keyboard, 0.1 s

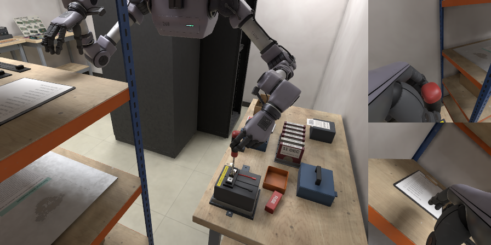R -407 212 833, -11 97 -23, -33 -26 -91, 96, tips 15 -12 123, 26 105 124, 5 106 125, -16 106 122, -40 102 103. L 179 469 637, -44 87 23, 48 1 88, 25, tips 15 -26 124, 22 -66 125, 5 -65 125, -12 -42 56, -28 -40 51. Base. Camera 755, 0 52 85, 100 0 0

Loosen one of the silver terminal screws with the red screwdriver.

L> e12 x15
